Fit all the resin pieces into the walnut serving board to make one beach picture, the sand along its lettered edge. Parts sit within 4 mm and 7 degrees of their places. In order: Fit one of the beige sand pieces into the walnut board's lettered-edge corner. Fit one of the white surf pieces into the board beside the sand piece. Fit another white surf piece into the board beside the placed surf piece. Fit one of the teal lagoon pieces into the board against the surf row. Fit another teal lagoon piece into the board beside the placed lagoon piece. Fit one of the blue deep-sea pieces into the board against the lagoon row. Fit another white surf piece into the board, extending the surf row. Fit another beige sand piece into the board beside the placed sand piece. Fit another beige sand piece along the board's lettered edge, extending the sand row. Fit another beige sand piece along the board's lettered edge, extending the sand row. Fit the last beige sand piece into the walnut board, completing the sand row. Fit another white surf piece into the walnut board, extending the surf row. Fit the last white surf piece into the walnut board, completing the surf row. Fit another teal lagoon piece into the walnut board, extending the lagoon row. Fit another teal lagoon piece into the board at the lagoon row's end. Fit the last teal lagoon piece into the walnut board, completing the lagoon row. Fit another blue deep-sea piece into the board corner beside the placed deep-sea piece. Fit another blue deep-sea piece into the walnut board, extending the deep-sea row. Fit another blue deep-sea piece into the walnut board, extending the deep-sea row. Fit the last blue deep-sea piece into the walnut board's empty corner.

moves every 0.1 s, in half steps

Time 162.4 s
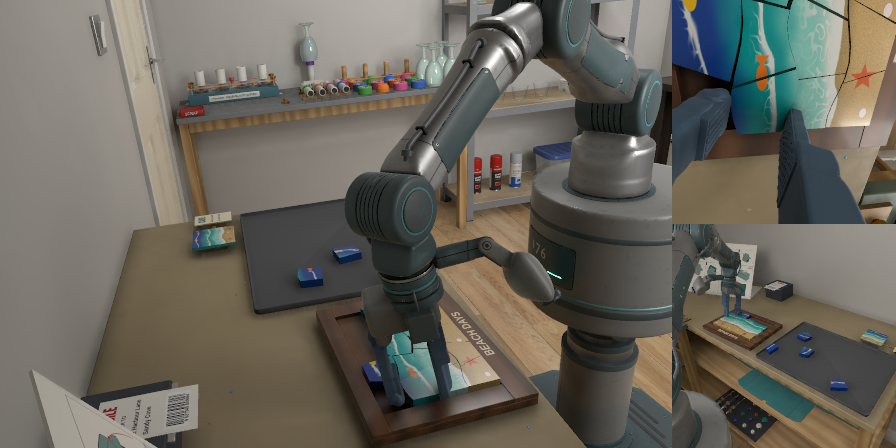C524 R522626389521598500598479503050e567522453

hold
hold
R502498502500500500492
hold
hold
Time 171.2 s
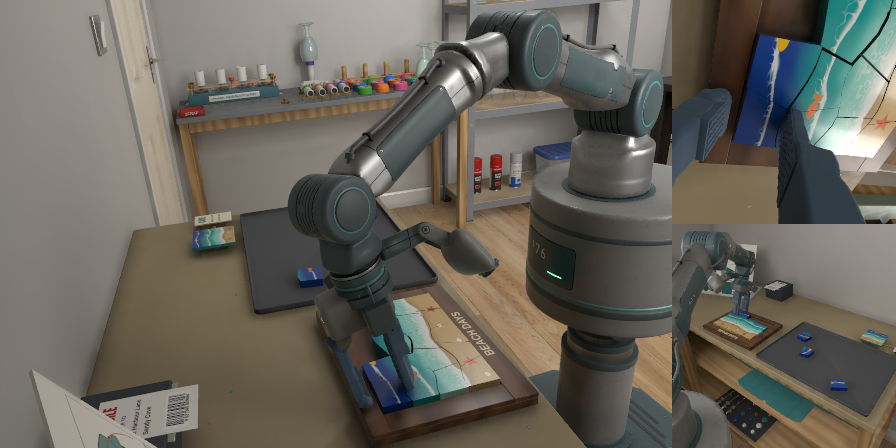C524 R511625392528596498592473529043e559532455

hold
hold
R503498503500500500493
hold
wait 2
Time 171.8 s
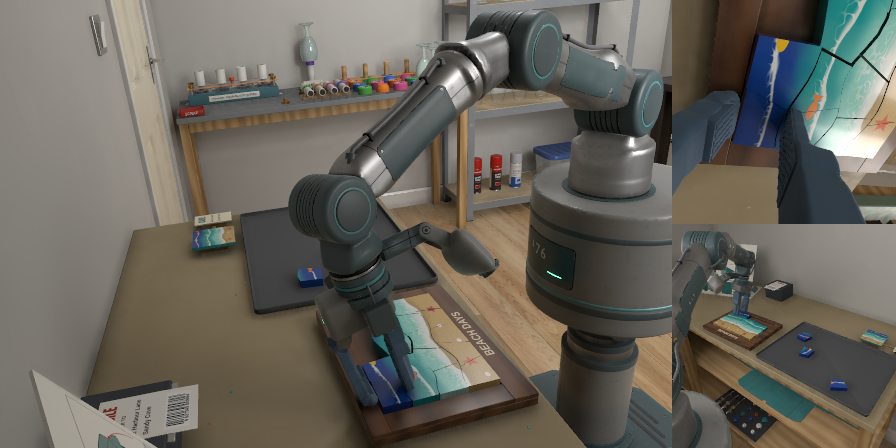C524 R511625392528596499592473529036e559532455

R500480502
R501466504500502500514
R500464510500512500500
R500476518500524500500
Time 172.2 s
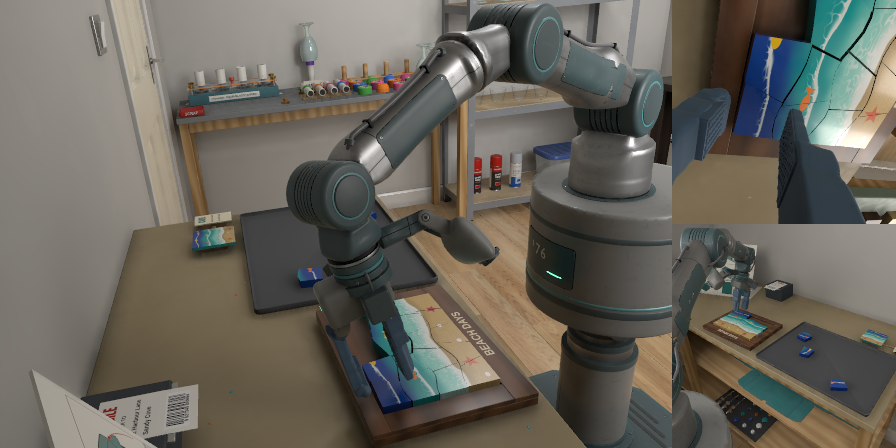C524 R511621393528596498593473525050e559529457

R497486533500546502500
R492492549501568504500
R487494562501582504500
R480496570500586502500
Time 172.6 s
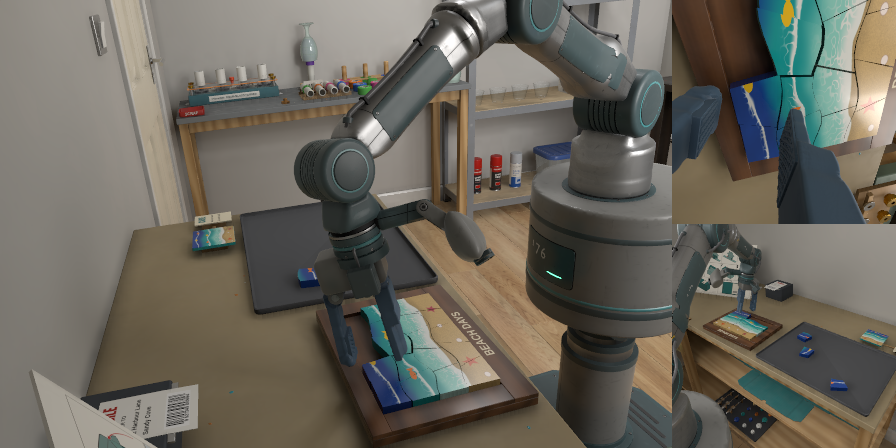C524 R509619402523596487595475482050e561515465

R476498577502586502500
R471498582502588502500
R470498586502588502500
R467498593502588500500
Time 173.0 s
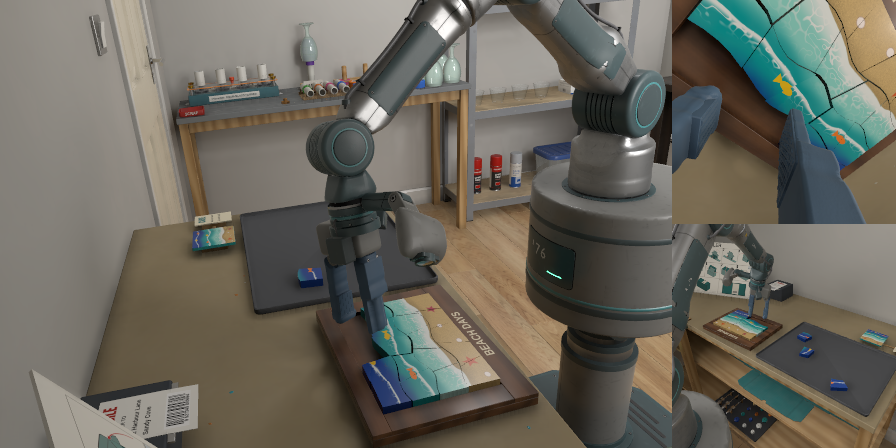C524 R503619418511597477564476427050e562504477

R467498601502586500500
R466498608504586499500
R469498613504588499500
R470500617504588499500
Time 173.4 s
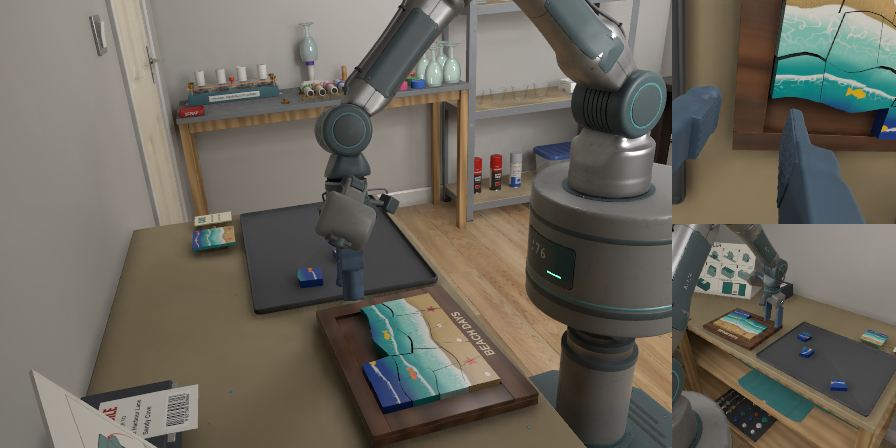C524 R495620441498597477507477403050e564496489

R471498623502588500500
R475498628502588498500
R480498633502588498500
R484500634502586498500
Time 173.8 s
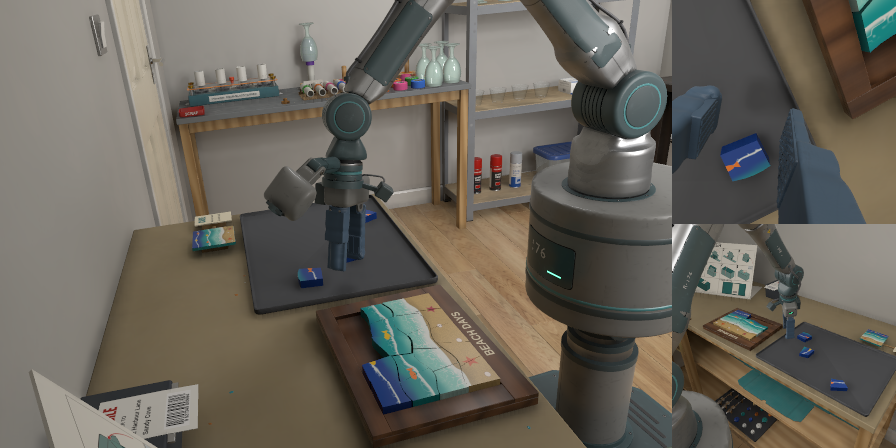C524 R489620467487598482446478419050e565491500

R487502630502582498500
R491508621502576498500
R497514591504558499500
R501516559504536499500
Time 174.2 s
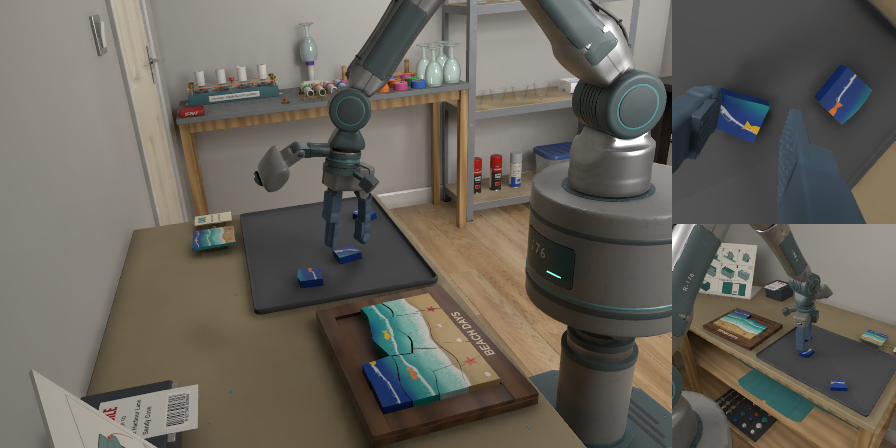C524 R487622492481598491411479459050e565489509

R502512526502516500500
hold
R502498500
R502496500502500500500
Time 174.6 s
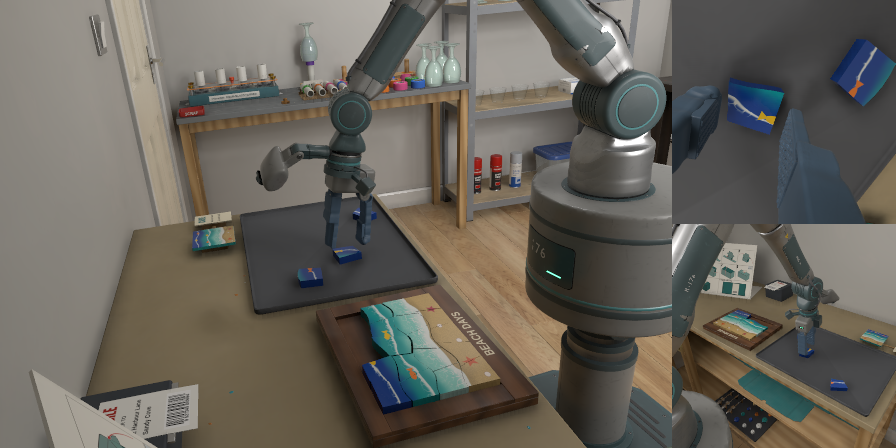C524 R487624496481598493408480465050e564490511

hold
hold
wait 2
R503498497
hold
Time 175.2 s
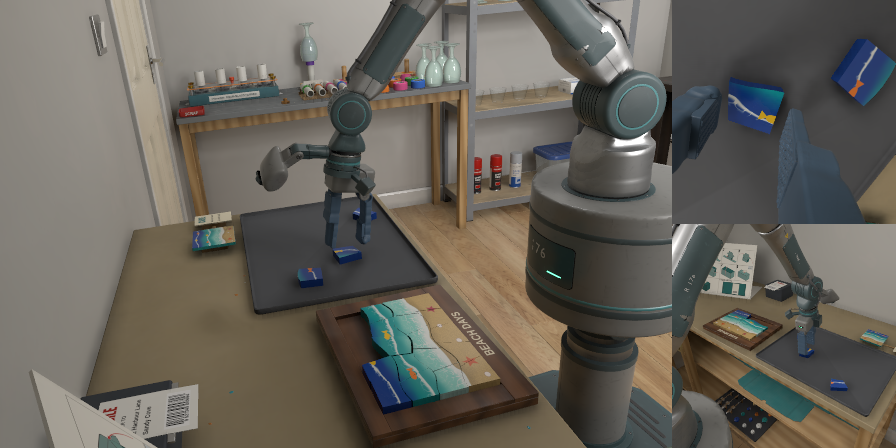C524 R487624495481598493408480465050e564490510

hold
hold
R502510500
R504522499498500502500
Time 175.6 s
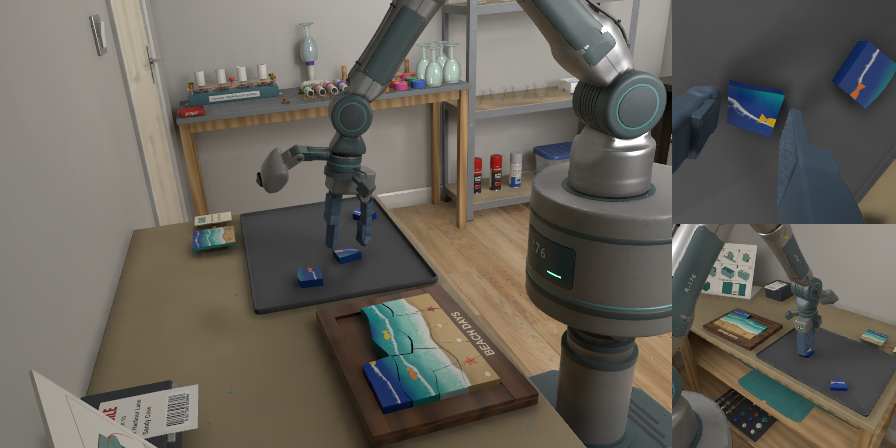C524 R487625495481598493408480465050e563490510

R504524499
R502514500
R502506500
R502502500500500500491
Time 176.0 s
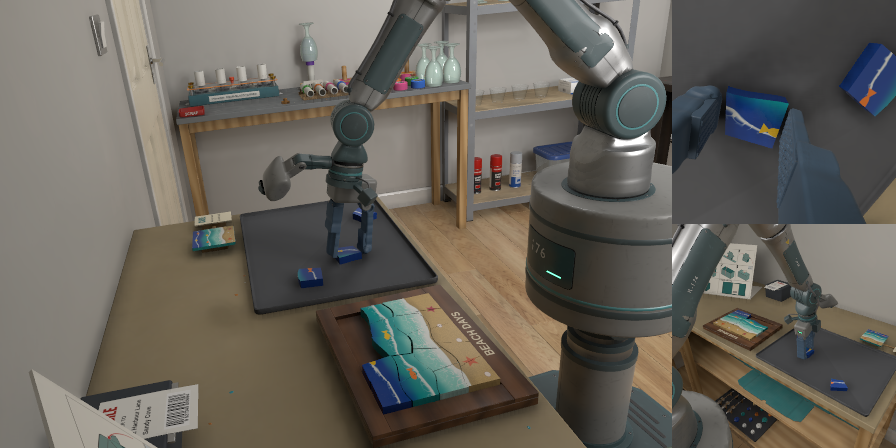C524 R487629495481598493408479465050e561492510

hold
hold
hold
R502494500
R502476500500500500495
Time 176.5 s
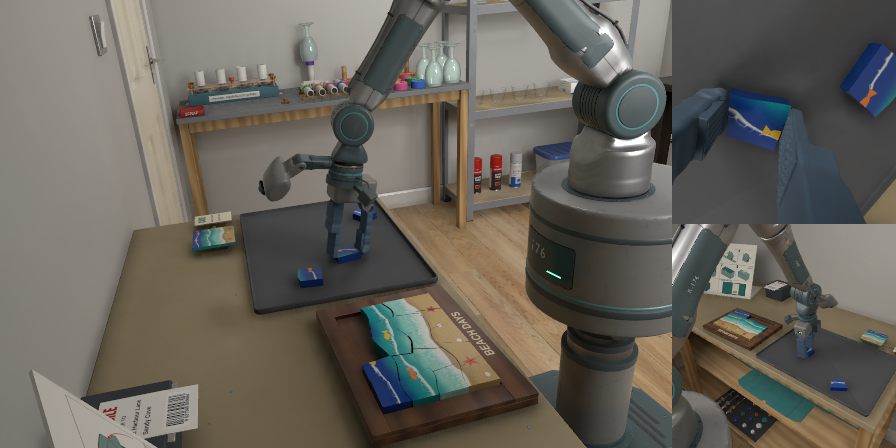C524 R487628495481598493408479465044e561492510

R502456498500498500500
R504452481500490500500
R505462458500480500500
R507476419502462500500
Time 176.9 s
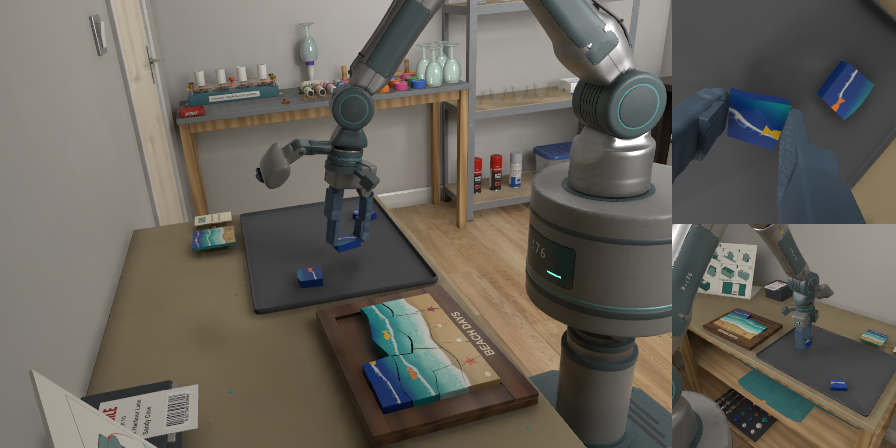C524 R488620489481598491413479456044e566488509

R510486385500446500500
R516494366500436500500
R519498361498432498500
R521498360498430498500
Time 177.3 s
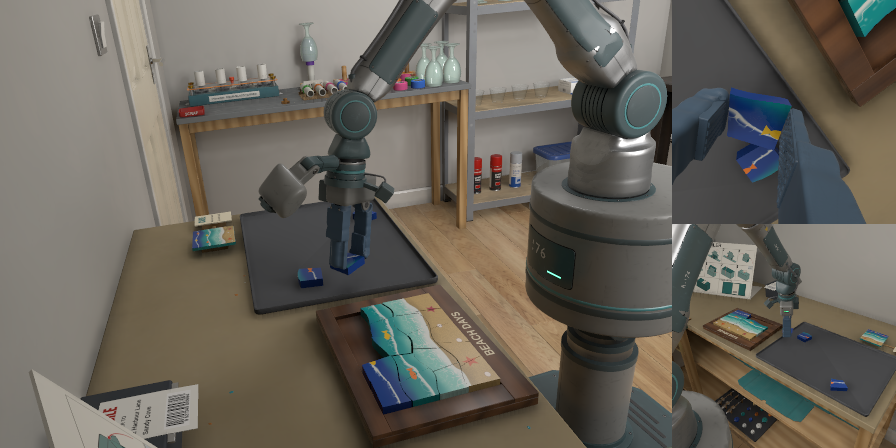C524 R491619461488598485442480421044e566491498

R523498362498428498500
R527496367498428498500
R527498371498430498500
R526498376498430498500
